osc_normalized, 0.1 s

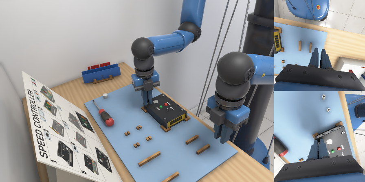R 445 -99 59, 0 0 -100, -96 28 0, 8. L 391 213 95, 0 0 -100, 1 100 0, 12. Camera 774 460 566, -37 -73 -57, -85 52 -10

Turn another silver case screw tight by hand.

[0.000, 0.000, 0.000, 0.000, 0.000, -0.331, 0.90, 0.000, 0.000, 0.000, 0.000, 0.000, 0.000, 0.75]
